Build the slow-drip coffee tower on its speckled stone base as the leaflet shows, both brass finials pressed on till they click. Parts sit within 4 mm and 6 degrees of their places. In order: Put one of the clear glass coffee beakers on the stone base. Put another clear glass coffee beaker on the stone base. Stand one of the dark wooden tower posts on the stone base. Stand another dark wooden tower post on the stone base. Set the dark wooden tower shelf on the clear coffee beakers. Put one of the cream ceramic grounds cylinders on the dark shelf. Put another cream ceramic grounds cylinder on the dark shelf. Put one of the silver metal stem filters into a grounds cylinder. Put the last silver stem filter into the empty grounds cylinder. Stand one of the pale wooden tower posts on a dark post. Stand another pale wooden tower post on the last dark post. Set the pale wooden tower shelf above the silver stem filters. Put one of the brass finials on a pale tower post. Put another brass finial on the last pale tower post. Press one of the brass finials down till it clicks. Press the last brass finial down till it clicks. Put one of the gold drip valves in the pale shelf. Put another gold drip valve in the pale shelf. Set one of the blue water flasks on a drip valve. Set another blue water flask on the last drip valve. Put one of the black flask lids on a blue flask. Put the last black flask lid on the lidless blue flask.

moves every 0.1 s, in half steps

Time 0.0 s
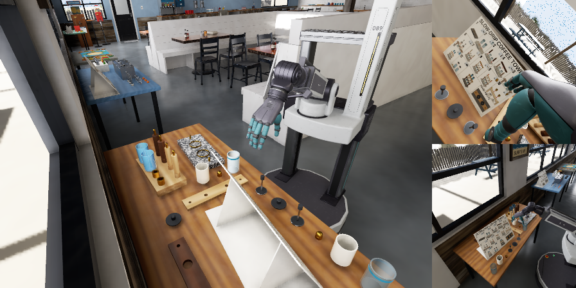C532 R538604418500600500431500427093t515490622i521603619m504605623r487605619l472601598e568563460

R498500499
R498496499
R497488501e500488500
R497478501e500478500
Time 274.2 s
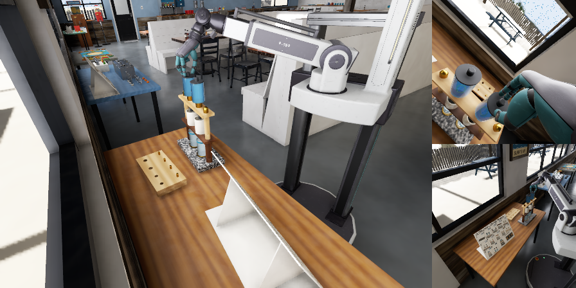C532 R464568511499600501420500440031t515525622i524571624m506571623r492529570l482531564e508524523

R499498497i500500499r499502507
R499486497l501501502
R498474499l501501502
R491458505t500496500i500504500m500504500r500500501l500501503
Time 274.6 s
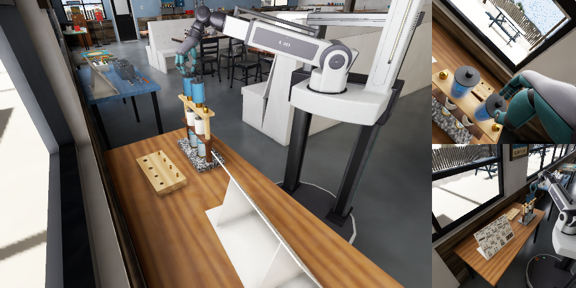C532 R464565511499600501420500440032t515524622i524571623m506571623r491531577l482532568e508522523

R482450514t500493500i500507500m500507500l500500503
R470458525t500490500i500510500m500510500l500500502
R462472533t500489500i500511500m500511500
R463484531t500488500i500511500m500511500
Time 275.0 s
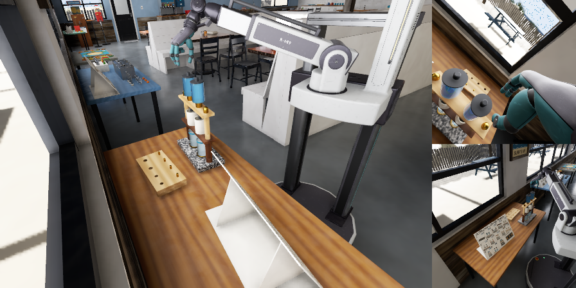C532 R459557516500600500420500440052t515514622i524581623m506581623r491531578l482532570e502514528

R473492523t500491500i500508500m500509500
R487496509t500494500m500505500
Ri500502500
R499500497
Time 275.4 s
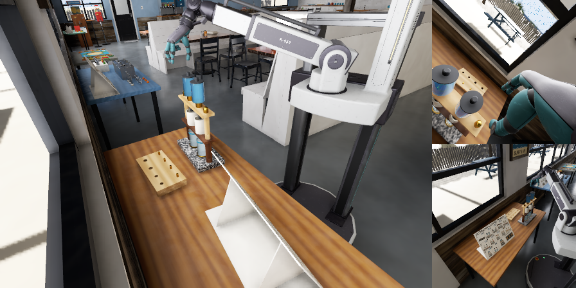C532 R455556519500600500420500440069t515505622i524590623m506590623r491531578l482532570e498513531

hold
hold
hold
hold
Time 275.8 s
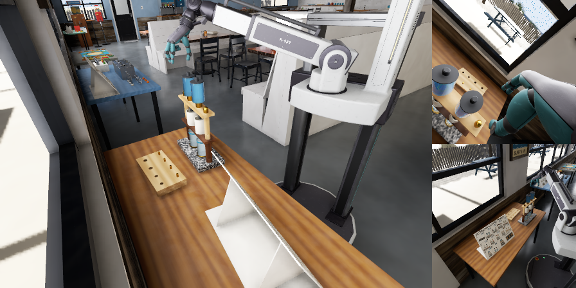C532 R455556519499600500420500440070t515505622i524590623m506590623r491531578l482532570e498513531

hold
hold
hold
hold
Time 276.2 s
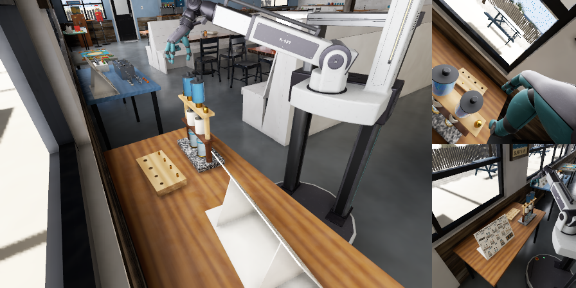C532 R455556519499600500420500440070t515505622i524590623m506590623r491531578l482532570e498513531

done
